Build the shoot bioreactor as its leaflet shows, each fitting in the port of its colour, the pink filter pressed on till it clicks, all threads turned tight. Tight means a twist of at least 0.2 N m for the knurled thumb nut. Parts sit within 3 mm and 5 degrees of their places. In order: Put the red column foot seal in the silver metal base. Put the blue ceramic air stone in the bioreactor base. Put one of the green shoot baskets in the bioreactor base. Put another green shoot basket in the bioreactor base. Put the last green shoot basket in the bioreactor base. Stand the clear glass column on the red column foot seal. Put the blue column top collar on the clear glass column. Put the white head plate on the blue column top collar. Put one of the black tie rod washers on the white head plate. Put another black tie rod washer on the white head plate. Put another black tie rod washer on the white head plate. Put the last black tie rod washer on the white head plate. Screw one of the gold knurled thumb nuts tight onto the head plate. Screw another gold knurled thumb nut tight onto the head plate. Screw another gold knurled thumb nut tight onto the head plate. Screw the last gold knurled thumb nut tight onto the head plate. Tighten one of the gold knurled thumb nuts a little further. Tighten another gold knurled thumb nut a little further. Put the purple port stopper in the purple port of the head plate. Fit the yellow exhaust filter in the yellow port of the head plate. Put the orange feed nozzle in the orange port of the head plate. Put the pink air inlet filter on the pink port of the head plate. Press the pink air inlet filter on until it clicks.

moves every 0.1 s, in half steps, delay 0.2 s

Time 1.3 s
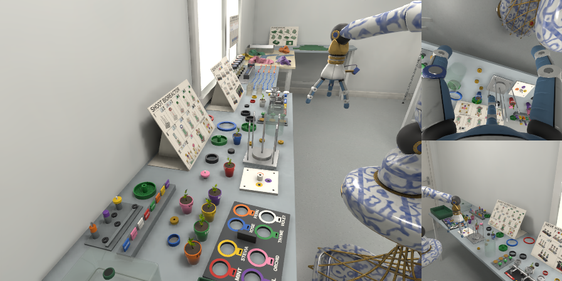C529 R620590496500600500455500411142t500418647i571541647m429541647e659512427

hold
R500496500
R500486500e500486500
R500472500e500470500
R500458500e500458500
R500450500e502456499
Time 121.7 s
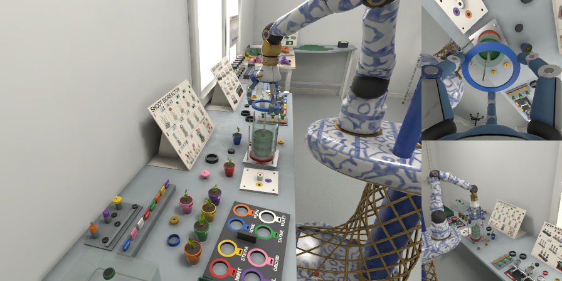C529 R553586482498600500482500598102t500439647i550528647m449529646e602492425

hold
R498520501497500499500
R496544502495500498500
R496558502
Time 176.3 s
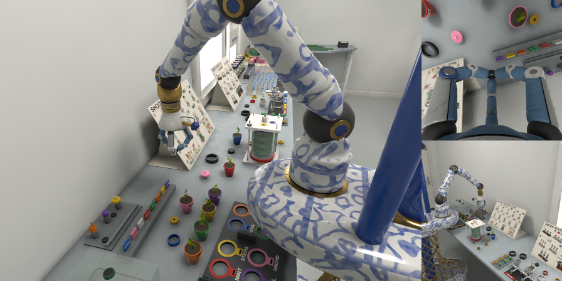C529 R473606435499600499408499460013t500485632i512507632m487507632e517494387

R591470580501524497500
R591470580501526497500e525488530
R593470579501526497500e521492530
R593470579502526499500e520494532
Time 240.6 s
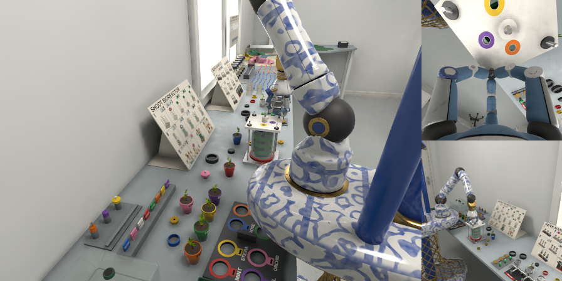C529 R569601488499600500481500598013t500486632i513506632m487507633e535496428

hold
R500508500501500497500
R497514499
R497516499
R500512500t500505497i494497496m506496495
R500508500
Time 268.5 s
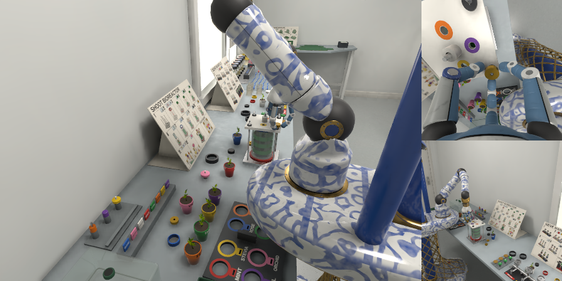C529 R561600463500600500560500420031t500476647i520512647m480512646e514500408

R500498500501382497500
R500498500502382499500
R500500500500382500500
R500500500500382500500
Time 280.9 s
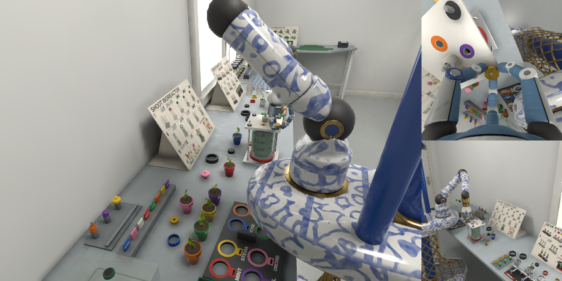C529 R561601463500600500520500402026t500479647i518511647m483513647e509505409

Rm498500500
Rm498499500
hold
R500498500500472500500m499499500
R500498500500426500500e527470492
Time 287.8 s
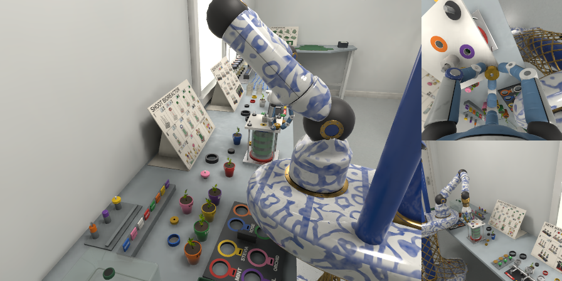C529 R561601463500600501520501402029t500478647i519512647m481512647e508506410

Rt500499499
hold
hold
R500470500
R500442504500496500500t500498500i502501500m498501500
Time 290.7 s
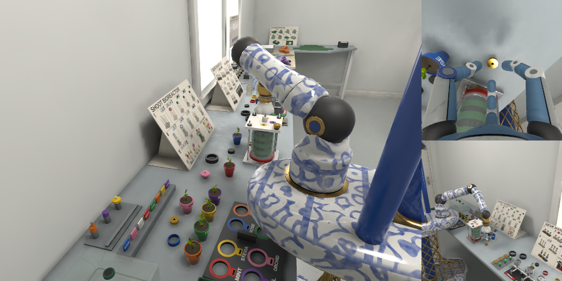C529 R560636517500600500594500466042t500471646i525515646m475514647e527535455

R501534497
R502526499
R500514500
hold
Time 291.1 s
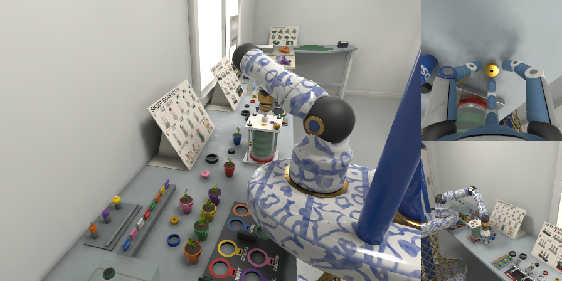C529 R561645517500600500594500466042t500471646i525515646m475514647e528539457

hold
Rt500502500i499499500m502499500
Rt500504500i497498500m504498500
Rt500504500
Rt500504500i497498500m504498500
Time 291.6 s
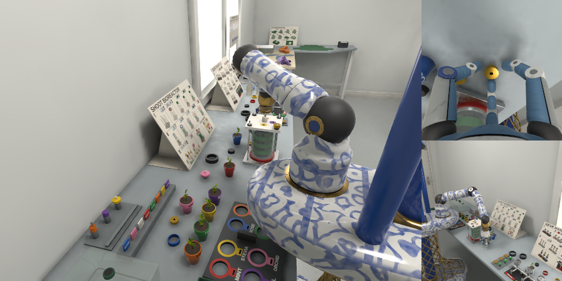C529 R561646517500600500594500466039t500473646i524514646m476514646e528539457

Rt500504500i497498500m504498500
Rt500504500i497498500m504498500
Rt500504500i497498500m504498500
Rt500504500i497498500m503498500
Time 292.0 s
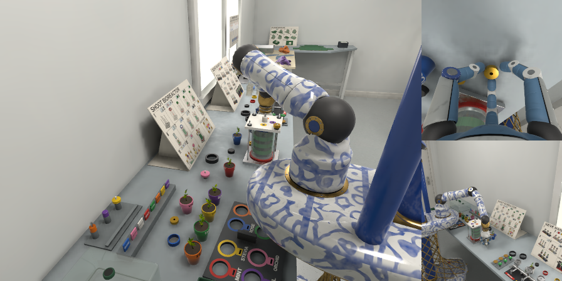C529 R561646517500600500594500466031t500478646i521512646m480512646e528539457

Rt500504500i497498500m503498500
Rt500504500m503498500
Rt500501500i501500500m500499500
Rt500505497i494497497m506496497
Rt500509495i488493494m512493494
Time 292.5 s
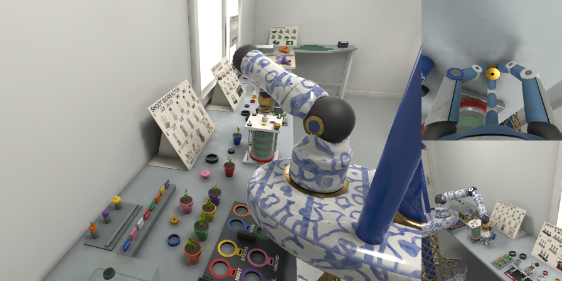C529 R561646517500600500594500466024t500482647i519511646m483510647e528539457

Rt500512494i484491492m516491492
Rm515491492
Ri486492493
hold
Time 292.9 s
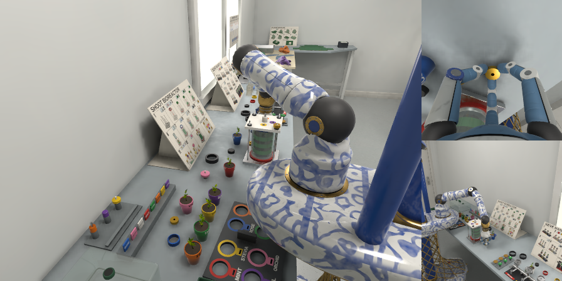C529 R561646517500600500594500466021t500483646i517510645m484510646e528539457

hold
R500470500
R500438500e491468484
R500404500
R500384500
R500372500
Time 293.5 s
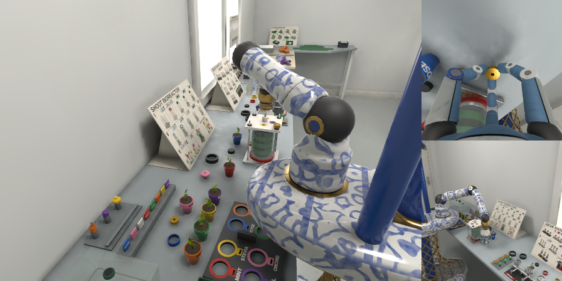C529 R561638517500600500594501466021t500483646i517510645m484510646e527533454

R500370500499498498500
R499378498499486498500e503446469
R496390497499470498500
R493420492500446500500
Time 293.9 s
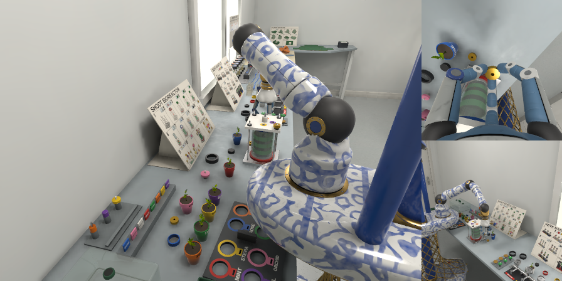C529 R561615517500600501594501467021t500483646i517510645m484510646e527522449

R492448489500428500500
R492470489500420500500
R492480489499418498500
R492486489499418498500
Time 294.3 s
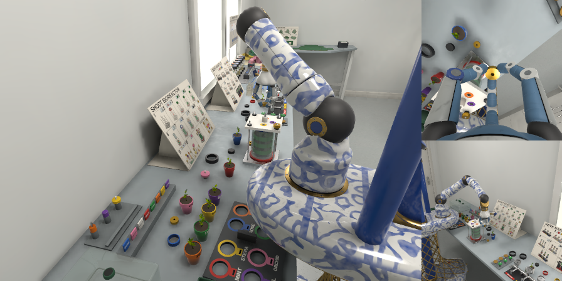C529 R560598515500600501600500501021t500483646i517510645m484510646e529512443

R489486488498418501500e513478486
R489488488498418501500e513478486
R492490489500418500500e515478485
R492490489500418500500e517476486
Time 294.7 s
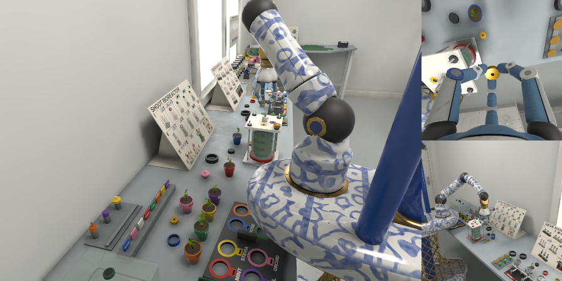C529 R557594512500600500578500563021t500483646i517510645m484510646e533506439

R491492487500418500500e517478486
R492492489500418500500e517478486
R492492489500418500500e519480485
R491490487500418500500e520480487
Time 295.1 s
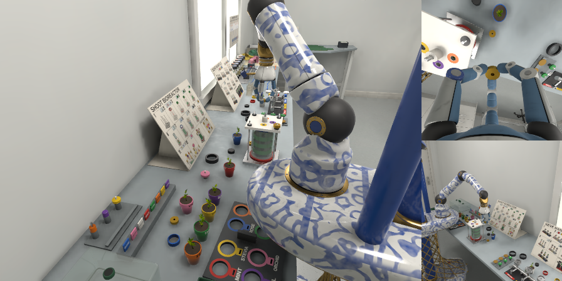C529 R555592510500600500530500596021t500483646i517510645m484510646e537501436

R491492487500418500500e519482485
R491490487500418500500e518482488
R492492489500418500500e518484488
R492492489500418500500
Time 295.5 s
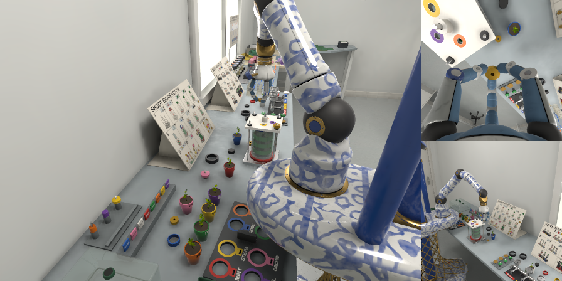C529 R553591507500600500471500596021t500483646i517510645m484510646e541497433

R491492487500418500500
R489492488500418500500
R491492487500418500500
R491492487500418500500
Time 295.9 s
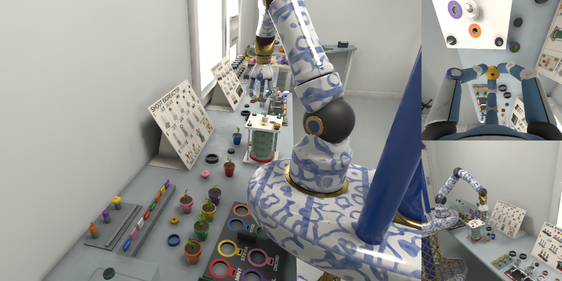C529 R551589505500600500422500563021t500483646i517510645m484510646e545494430

R492492489500418500500
R490492490500418500500
R492494489500418500500
R491494487500418500500
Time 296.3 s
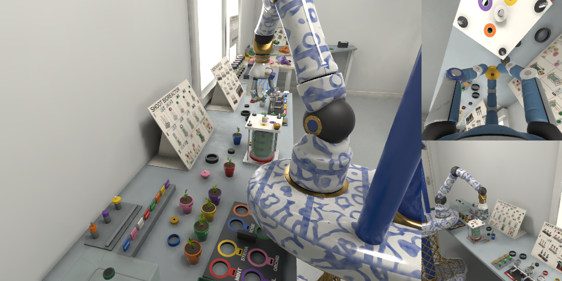C529 R550588502500600500400500509021t500483646i517510645m484510646e549491428

R491494487500418500500
R491496487500418500500
R491498487500418500500
R492500489500420500500
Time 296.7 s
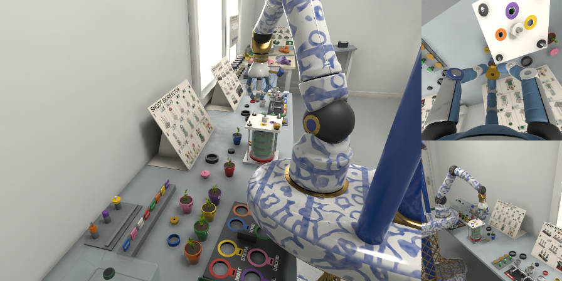C529 R547587500500600500413500451021t500483646i517510645m484510646e552489426

R492506489500424500500
R493516492500442500500
R494524494500462500500
R496518497500482500500
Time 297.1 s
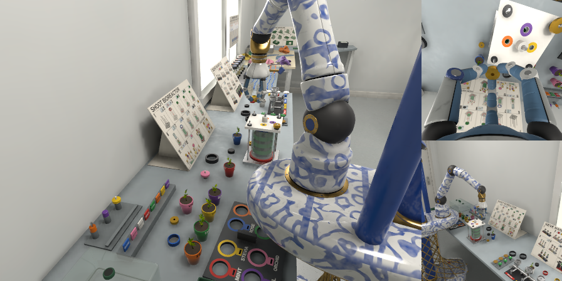C529 R546588497500600500452500412021t500483646i517510645m484510646e554488426

hold
hold
R502498499501500502500
hold
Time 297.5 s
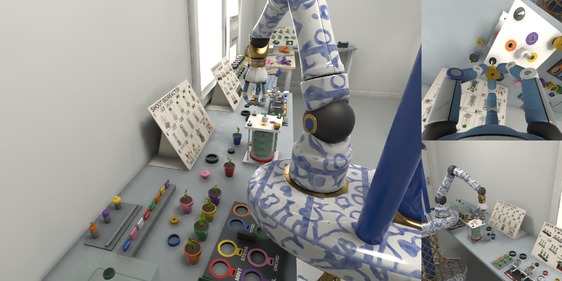C529 R545591497500600500462500407021t500483646i517510645m484510646e554489427

hold
R500512500499500498500e489504506
R499522498497498499500
R499522498
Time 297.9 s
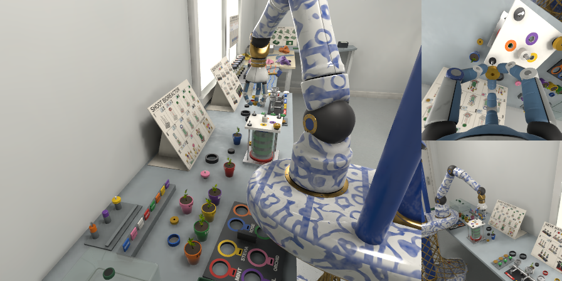C529 R545591497500600500463500407021t500483646i517510645m484510646e554489427

R502514499500500500500
R502510499
R500508500
hold
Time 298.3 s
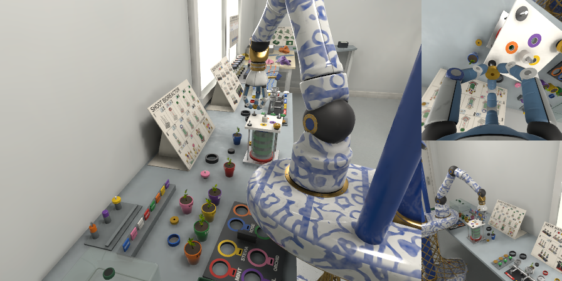C529 R545595497500600499463499407021t500483646i517510645m484510646e553490428

hold
hold
R498500501
R498502501
R498506501503500501500
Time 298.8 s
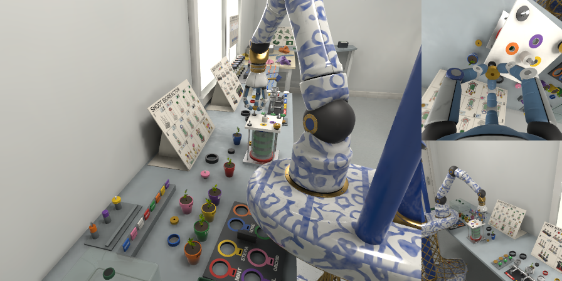C529 R545596497500600499463500407021t500483646i517510645m484510646e553490429

R500506500
R499506498
R500506500
R500506500
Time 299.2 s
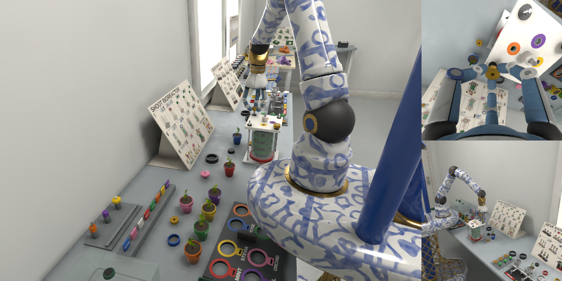C529 R545597497500600501463501407021t500483646i517510645m484510646e553490429

R500506500
R500508500
R500506500
R502506499
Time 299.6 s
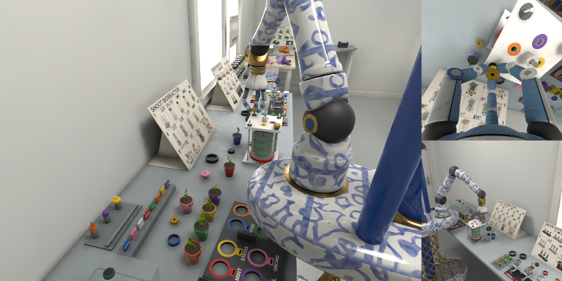C529 R545598497500600501463501407021t500483646i517510645m484510646e553491429

R502506499
R500504500
R500502500
hold
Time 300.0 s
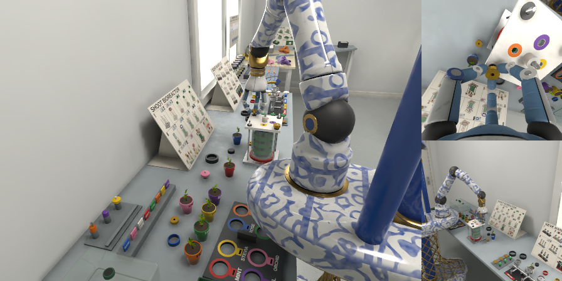C529 R545599497500600501463500407021t500483646i517510645m484509646e553491430

hold
R502500499500548500500
R501502497498596501500t500510496i488492494m513492493
R501502497498618501500t500509496
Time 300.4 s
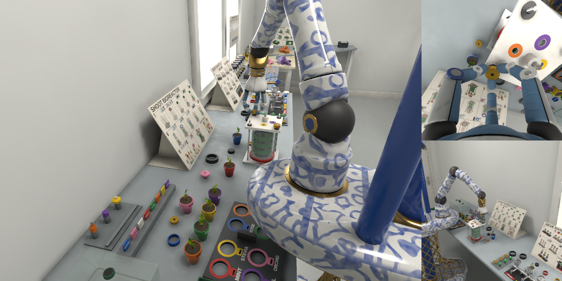C529 R545600497500600501461500408021t500483646i517510645m484509646e553491430

R501500497498618501500i489493494
R501498497500620500500
R501498497499620498500i489494495e465506494
R501498497498620501500
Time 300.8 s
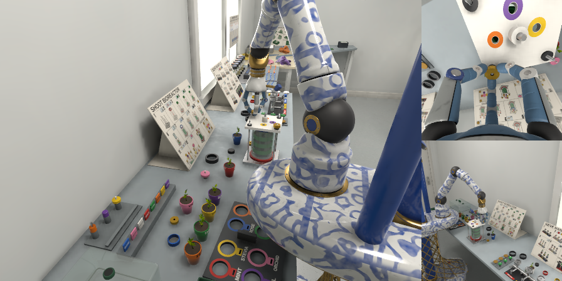C529 R545600496500600501403500478021t500483646i517509645m484509646e547492429

R500498496498620501500
R500498496498620501500
R498500496498620501500e463512495
R498500496500618500500
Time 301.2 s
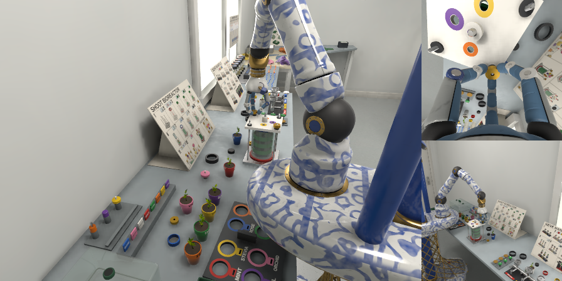C529 R545600496500600500414500550021t500483646i517510646m484510646e542493428

R498498496500618500500
R496498497498620501500
R496500497498620501500
R497500499498620501500e459522495
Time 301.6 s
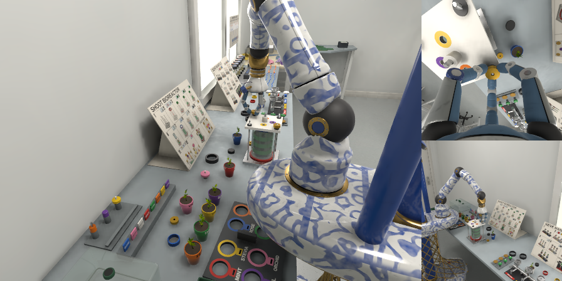C529 R545600496500600500492500600021t500483646i517510646m484510646e533496427

R497500499500620500500t500508496i488494494m512491493
R497500499500620500500
R497500499500618500500
R497500499498620501500e459530500
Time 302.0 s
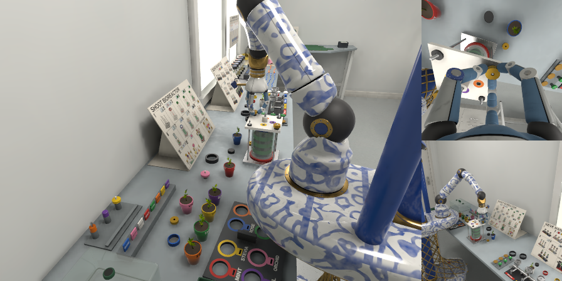C529 R545600496500600501571500571021t500483646i517510646m484510646e525500426

R499500498498620501500
R500502500500620500500
R500502500500620500500
R500502500498620501500i487495494m510492494e462538502
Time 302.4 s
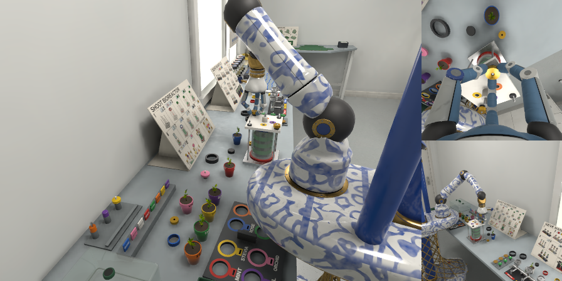C529 R545600496500600500600500504021t500483646i518510646m485510645e519505426

R499502498498618501500
R501502497497618499500
R501502497497612499500
R502502499500572500500e480526502
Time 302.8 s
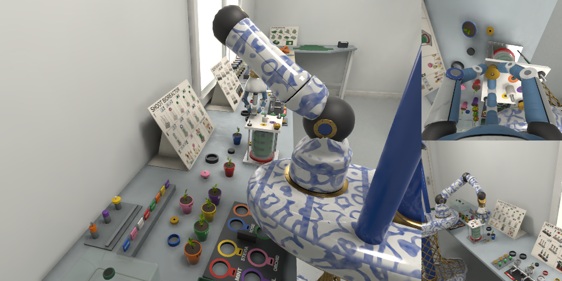C529 R545600496500600500560501420021t500482646i518509645m485509645e511514426

R501502497500530500500
R501502497
hold
R500500500500500500500
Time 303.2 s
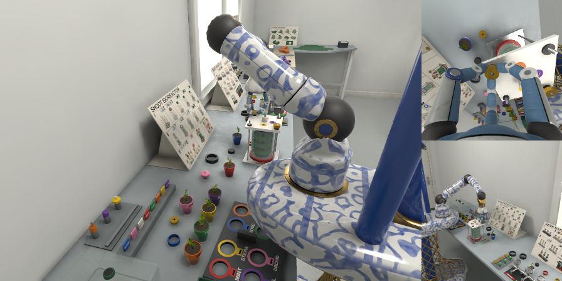C529 R545600496500600501530501405021t500482646i517509645m484508645e508517426

hold
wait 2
R500500500
hold
hold
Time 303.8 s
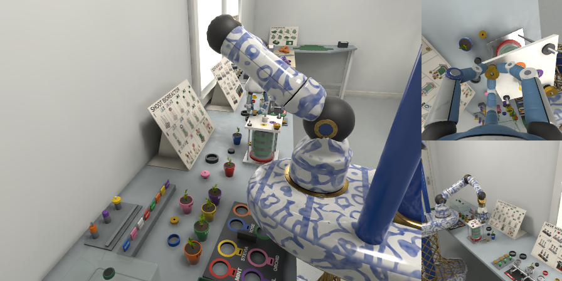C529 R545600496500600501530501405023t500481646i518510646m483509646e508517426

hold
Ri489495495m510494495
Rt500505498i494498498m505497498
Rt500499500i500500501m500499500
Ri501501500m499500500
Rt500498500i501501500m499501500
Rm499501500
hold
R502498499500470500500
R504498498500426500500
R504498498500396500500
R503498501500386500500e527468499
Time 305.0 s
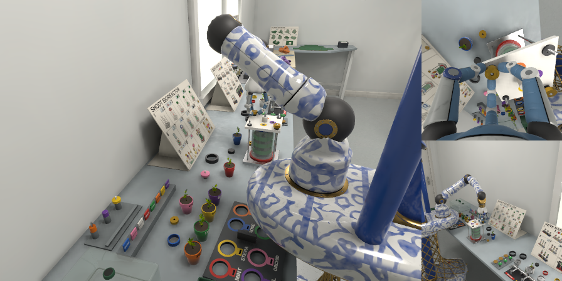C529 R545600496500600500544501410026t500479646i519511646m482510646e510515426

R500498500502384499500i499499499
R500498500502384499500
R500496500500384500500
R501498502500384500500
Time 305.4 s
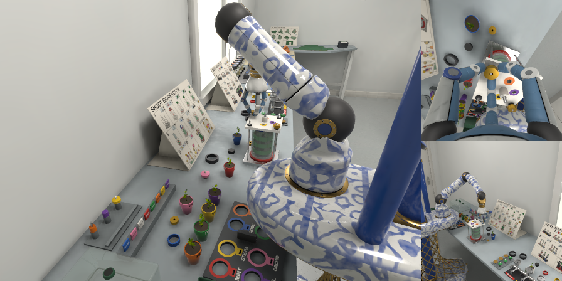C529 R545600496500600500595500470026t500479646i518510645m482510646e516508426

R500498500500384500500e535472502
R500498500500384500500
R500498500501384502500
R500500500501384502500
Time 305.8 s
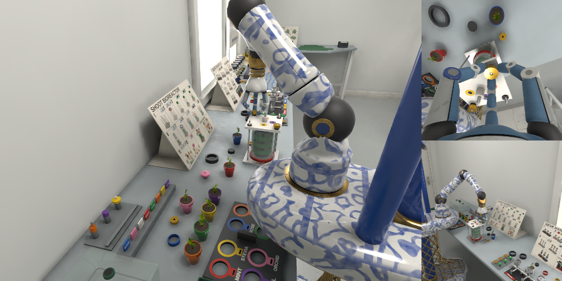C529 R545600496500600500586500551026t500479646i518510645m482510646e524501426

R500498500502384499500
R500498500502384499500e530484502
R500500500500384500500
R500500500500384500500
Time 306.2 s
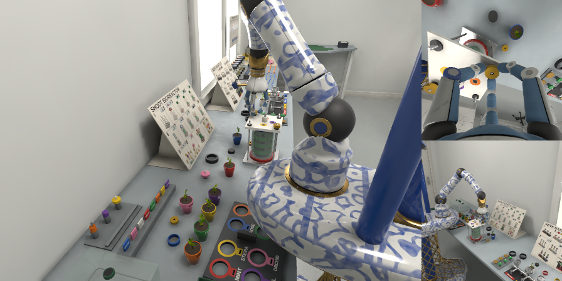C529 R545600496500600500530500595026t500479646i518510645m482510646e530497427

R500500500500382500500m500500499
R500498500500382500500
R501500502500384500500
R500500500502384499500
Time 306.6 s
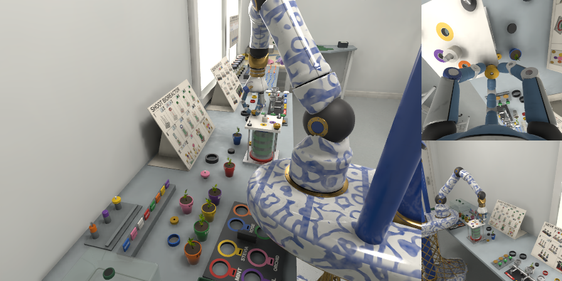C529 R545600496500600500449500586026t500479646i518510645m482510646e537495428

R502500499502384499500
R502498499500384500500i500499500e524494503
R500500500500384500500
R500500500500384500500t500499501i502502502m497502502
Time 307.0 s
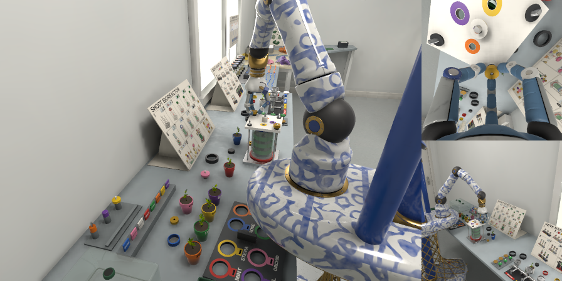C529 R545600496500600501402500519026t500479646i518510645m482510645e544492428

R502500499500384500500t500504501
R500500500500384500500i502502501
R500500500500442500500t500505500
R500498500500530500500t500502499i498499499m502500499
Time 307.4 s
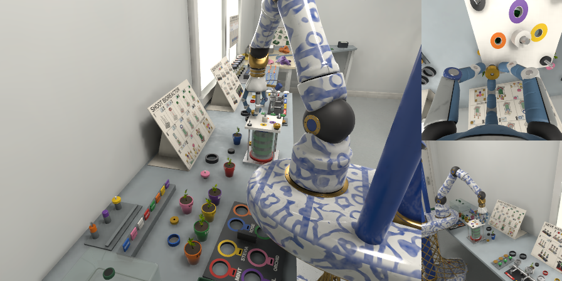C529 R545600496500600500426500432029t500480647i520512647m479511647e551491430

R499500498500594500500t500505498i493496498m506497498
R497500499500614500500t500508496i489493496m511494496e469504494
R499500498500618500500t500511495i487492494m513492494
R497498499500618500500t500511495
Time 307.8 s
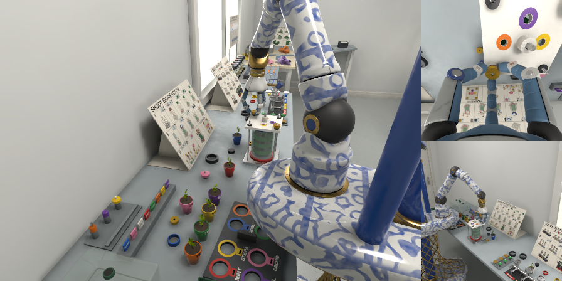C529 R545600497500600500412500452024t500482647i518510646m482511646e548492429

R498498501498618501500i487495494m510493495
R498498501498616501500i487496494
R498498501500616500500e465510494
R498498501500616500500
